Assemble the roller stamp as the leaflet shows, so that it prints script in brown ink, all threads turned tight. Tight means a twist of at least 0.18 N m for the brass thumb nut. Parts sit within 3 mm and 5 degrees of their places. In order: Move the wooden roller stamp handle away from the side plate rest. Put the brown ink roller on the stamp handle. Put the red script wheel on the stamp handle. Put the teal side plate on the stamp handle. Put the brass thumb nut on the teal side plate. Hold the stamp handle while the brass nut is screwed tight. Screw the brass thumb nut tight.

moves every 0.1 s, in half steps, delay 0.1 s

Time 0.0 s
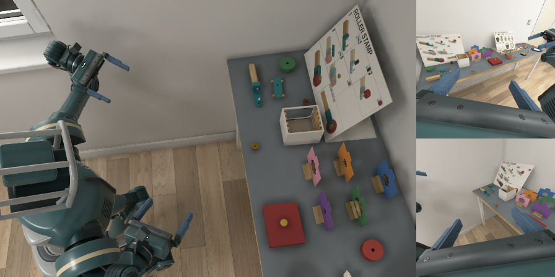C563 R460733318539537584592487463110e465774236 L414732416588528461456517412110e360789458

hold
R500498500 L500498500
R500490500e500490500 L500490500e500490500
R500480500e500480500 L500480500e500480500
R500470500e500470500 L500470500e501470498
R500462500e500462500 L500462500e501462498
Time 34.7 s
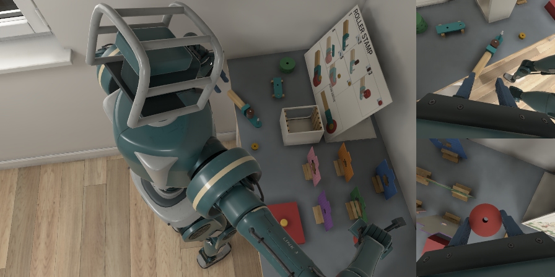C563 R598787312521596519569499427062e545689257 L494795455549582469447500415046e394752456

R428452573493486508500
R428462579496484507500
R428470584496484505500
R430480584497486503500
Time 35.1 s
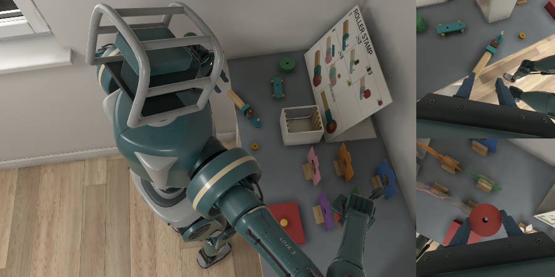C563 R583778327514598516576500435062e547692258 L494795455549582469447500415046e394752456

R432486587497486503500
R432492591499486502500
R437496591499486502500e542612552
R435500595500486500500e544616571
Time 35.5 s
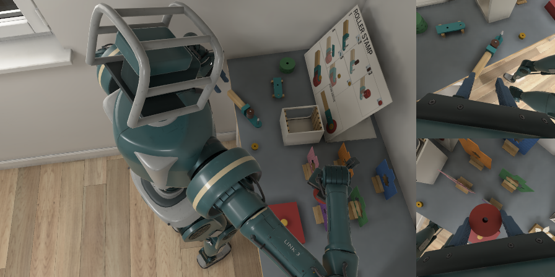C563 R568775346511598516583500444062e555713265 L494795455549582469447500415046e394752456

R439504596500484500500
R439510596502484501500
R442514595503486499500
R441518596504486499500
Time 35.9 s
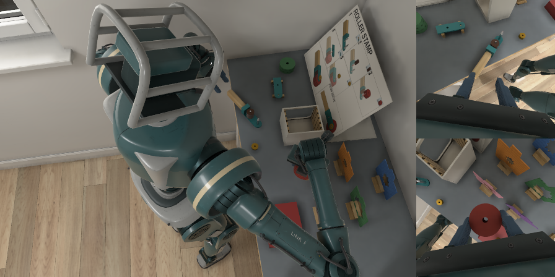C563 R556776366509598517588500453062e562735285 L494795455549582469447500415046e394752456

R443520597504484499500 L500500500
R447524598505484497500
R447528598505482497500
R449532597507482498500
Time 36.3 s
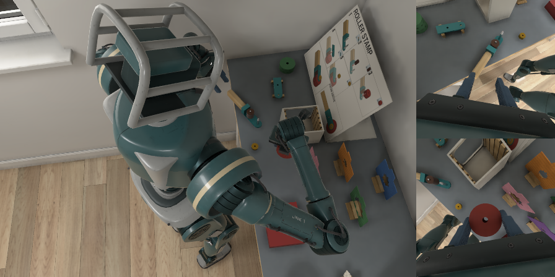C563 R542781389508597521594500465062e562748309 L494795455549582470447500415046e394752456

R454534596509482499500
R456538597511482499500
R456542597511480497500
R462546591513478498500
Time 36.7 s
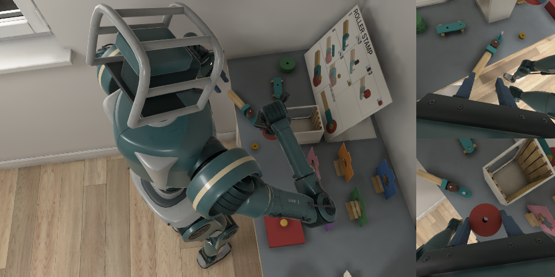C563 R534788407507596527597500476062e557754326 L494795455549582470447500415046e394752456

R467546582515478499500
R477542564515480499500
R483536547515482499500
R491528529511488499500
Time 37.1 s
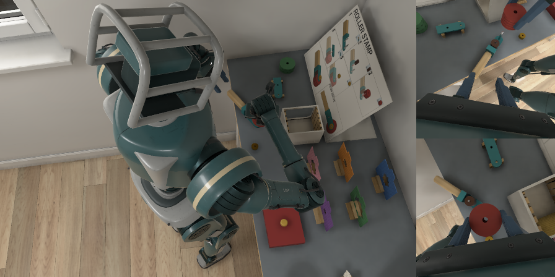C563 R527798424503592538600500493062e553757333 L494795455549582469447500415046e394752456

R495522515506494500500
R500512506
R501506503
hold
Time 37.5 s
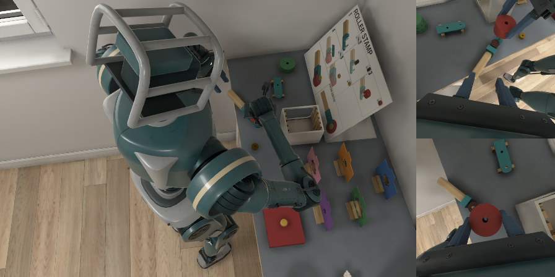C563 R526801426502591541600500495062e552758333 L494795455549582469447500415046e394752456

hold
hold
R501502496
R502504492
R502506494
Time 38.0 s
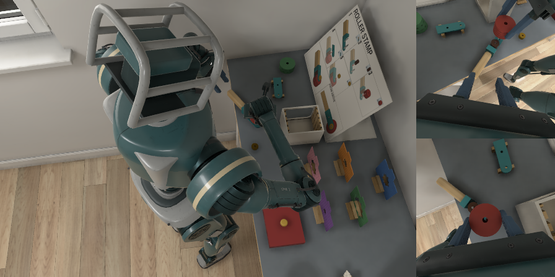C563 R526801426502591541600500495062e552758333 L494795455549582469447500415046e394752456

R501508498
R500512500
R500514500
R501512498
